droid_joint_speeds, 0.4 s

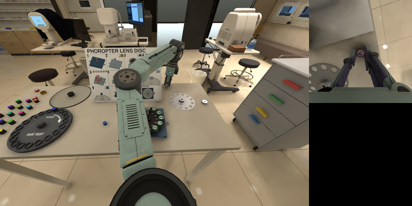R joints -20 106 91 63 -98 -100 63, 854 -108 24, 3 12 -99, 96 -27 0, 22. Torso joints 550. Base. Camera 238 -2 434, 72 -2 -69, -3 -100 0

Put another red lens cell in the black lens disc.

[0.13, 0.04, -0.03, -0.13, 0.00, -0.08, -0.01, 0.90, 0.000, 0.000, 0.000, 0.000]
